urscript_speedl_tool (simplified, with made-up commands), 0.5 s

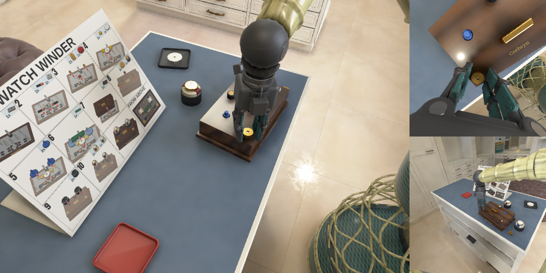R 117 568 513, 0 100 -1, 99 0 10, 33. Base. Camera 653, 2 76 65, 100 -3 0

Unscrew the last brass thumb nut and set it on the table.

speedl(in_tool([0.001, 0.000, 0.001, 0.02, 0.00, 0.03]), a=5)
rq_move(234)
set_base([0.000, 0.000, 0.000])
